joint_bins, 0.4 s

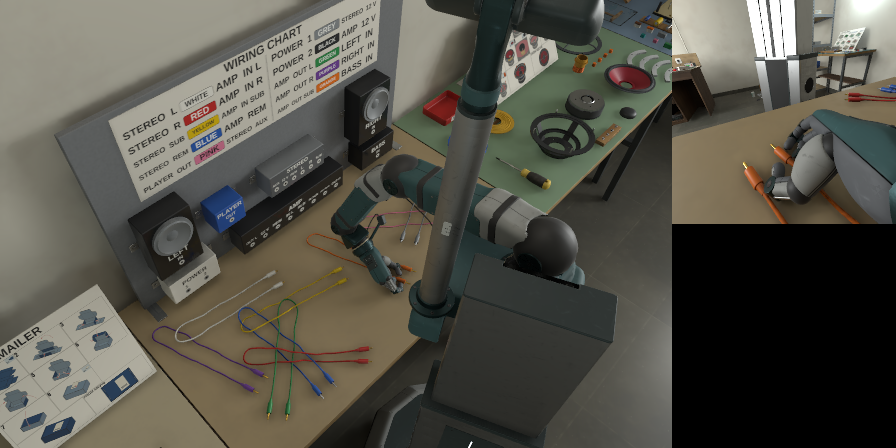R joints -68 92 64 81 -120, 215 286 -3, 29 -66 -69, -91 -41 1, 14, tips 18 26 106, 18 67 107, 6 43 74. Torso joints 803. Base. Camera -682 121 1326, 59 24 -77, 37 -93 0

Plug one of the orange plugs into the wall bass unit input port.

128 126 130 128 128 19 129 132 128 128 125 128 128 128 128 128 128 128 128
